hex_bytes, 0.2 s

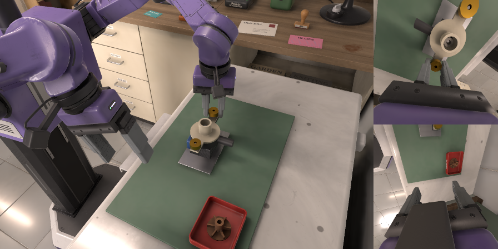R -130 375 302, 33 94 -10, 89 -35 -31, 80. L 44 483 521, 0 100 0, -98 0 18, 27. Camera 582, -4 71 70, 100 5 0

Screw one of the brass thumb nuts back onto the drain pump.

80080080080080080025B800800800803800D3BFFB
